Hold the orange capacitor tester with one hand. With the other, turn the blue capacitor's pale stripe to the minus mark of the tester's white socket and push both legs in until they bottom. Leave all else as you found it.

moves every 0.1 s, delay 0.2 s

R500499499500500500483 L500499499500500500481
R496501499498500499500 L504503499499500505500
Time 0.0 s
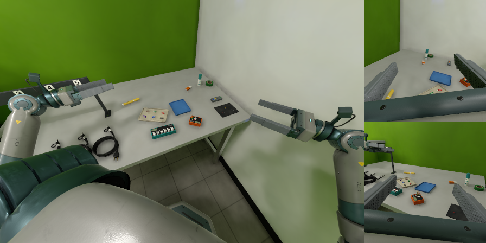C548 R571584344422507563563514577128e624628232 L414576381576507565564473428128e359616265

R489503500494500497481 L510510499496501512480
R479506501488500494500 L519518499493502521500
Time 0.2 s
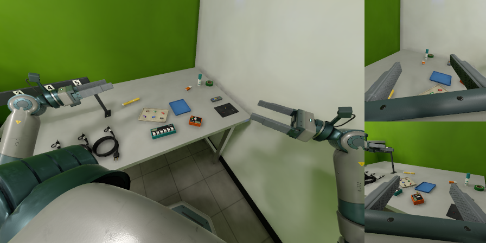C548 R571584344422507563563514577111e624628232 L414576381576507565564473428109e359616265

R471508503484500492483 L525526500490503528481
R467511504481501491500 L529530501488504533500
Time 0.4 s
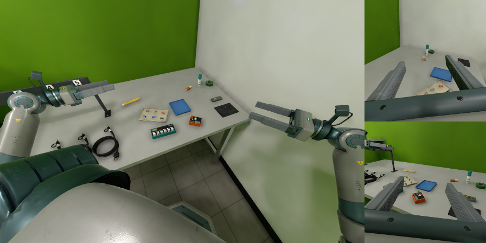C548 R569585344422511562563516576094e624627233 L416578381575515564566477429091e357614265

R465511504480502490483 L531532501487506534481e475440547
R465511504480502490500 L532531501486507534500e484443562
